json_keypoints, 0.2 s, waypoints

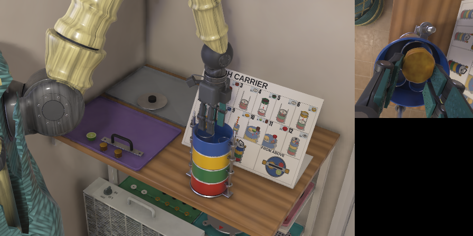R 258 -657 1106, 1 0 -100, 61 -79 1, 41. Base. Camera -882 -269 1985, 79 -20 -59, -23 -97 2
{"arm": {"points": [256.7, -656.8, 1226.1, 239.1, -632.9, 1106.0, 276.3, -680.9, 1106.3]}, "base": [0.0, 0.0, 0.000]}

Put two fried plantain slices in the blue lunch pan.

{"arm": {"points": [256.8, -655.9, 1226.1, 239.4, -633.2, 1105.8, 276.0, -680.5, 1106.5]}, "base": [-0.1, 0.1, -0.001]}
